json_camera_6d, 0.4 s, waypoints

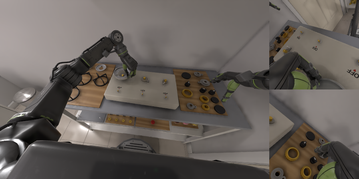R 410 1 440, -1 60 80, 10 -80 59, 96, tips 15 -12 123, 21 106 124, 4 106 125, -13 107 122, -28 104 102. L -39 -91 589, -11 56 82, -85 -48 22, 0, tips 15 -41 124, 23 -50 125, 7 -52 124, -10 -43 56, -22 -42 51. Base. Camera 544, 0 -59 -80
{"right": {"position": [0.410, 0.001, 0.440], "rotation": [-0.995, -0.087, 0.056, 0.103, -0.798, 0.593], "gripper": 0.096, "thumb": [0.015, -0.012, 0.123], "index": [0.021, 0.106, 0.124], "middle": [0.004, 0.106, 0.125], "ring": [-0.013, 0.107, 0.122], "little": [-0.028, 0.104, 0.102]}, "left": {"position": [-0.039, -0.091, 0.589], "rotation": [-0.518, 0.672, -0.529, -0.848, -0.483, 0.217], "gripper": 0.000, "thumb": [0.015, -0.041, 0.124], "index": [0.023, -0.050, 0.125], "middle": [0.007, -0.052, 0.124], "ring": [-0.010, -0.043, 0.056], "little": [-0.022, -0.042, 0.051]}, "base": [0.000, 0.000, 0.000]}

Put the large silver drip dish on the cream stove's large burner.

{"right": {"position": [0.408, 0.001, 0.439], "rotation": [-0.995, -0.086, 0.056, 0.102, -0.800, 0.592], "gripper": 0.096, "thumb": [0.015, -0.012, 0.123], "index": [0.021, 0.106, 0.124], "middle": [0.004, 0.106, 0.125], "ring": [-0.013, 0.107, 0.122], "little": [-0.028, 0.104, 0.102]}, "left": {"position": [-0.038, -0.076, 0.609], "rotation": [-0.525, 0.669, -0.526, -0.844, -0.490, 0.219], "gripper": 0.000, "thumb": [0.022, -0.075, 0.105], "index": [0.019, -0.033, 0.117], "middle": [0.005, -0.037, 0.116], "ring": [-0.010, -0.043, 0.056], "little": [-0.021, -0.042, 0.051]}, "base": [0.000, 0.000, 0.000]}
